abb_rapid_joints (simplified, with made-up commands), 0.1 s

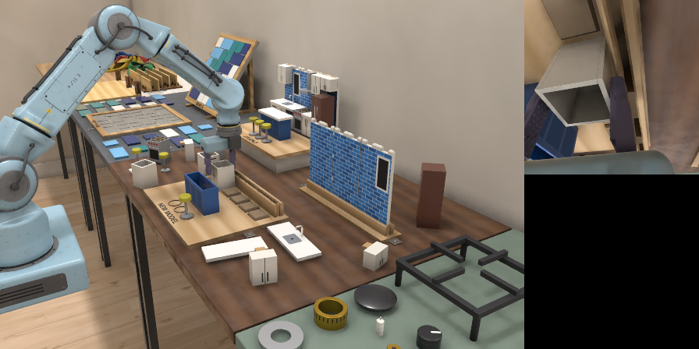R joints -19 43 -18 91 1 57 70, 615 73 71, -1 0 -100, 100 -1 -1, 59. Torso joints 527. Base. Camera 88 -1099 568, 44 82 -38, 88 -48 -2
MoveAbsJ [-19.4,43.0,-18.5,91.4,1.3,56.9,69.9], v10, fine, tool0;
g_MoveTo 59.1;
Set_torso [527.4];
Set_base [0.0,0.0,0.0];

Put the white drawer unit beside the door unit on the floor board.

MoveAbsJ [-19.5,42.7,-18.7,90.5,0.7,58.2,69.7], v40, fine, tool0;
